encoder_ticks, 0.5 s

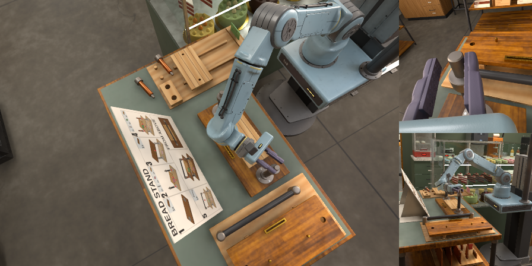R joints 1 58 25 81 -81 -95 -104, 583 325 179, -35 94 0, 94 35 0, 28. Torso joints 522. Base. Camera 799 329 853, -11 -30 -95, -87 49 -5
2056,2706,2338,2968,1123,962,861,28,522,0,0,2048

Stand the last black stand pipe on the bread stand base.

2042,2682,2302,2960,1092,978,831,28,523,0,0,2048
